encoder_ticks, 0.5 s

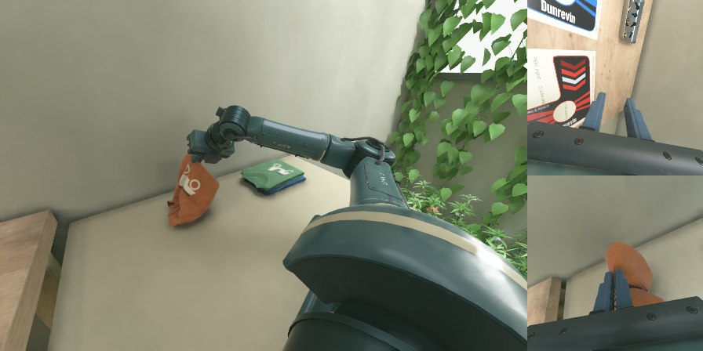R joints 82 81 -68 111 -116 59 64, 544 -415 172, 80 -4 -60, -31 -88 -35, 4. L joints 135 72 -116 120 83 -53 -60, 512 263 222, 75 -26 -61, 54 -28 79, 30. Torso joints 268. Base. Head -56 28. Camera 80 -76 404, 49 -73 -47, -83 -56 0
2985,2973,1277,3307,729,2724,2772,4,3580,2863,733,3409,2988,1450,1363,30,268,0,0,2048,1410,2368

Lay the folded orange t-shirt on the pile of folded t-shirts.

2892,3083,1229,3276,811,2484,2727,0,3580,2863,733,3409,2987,1450,1363,30,268,0,0,2048,1410,2368
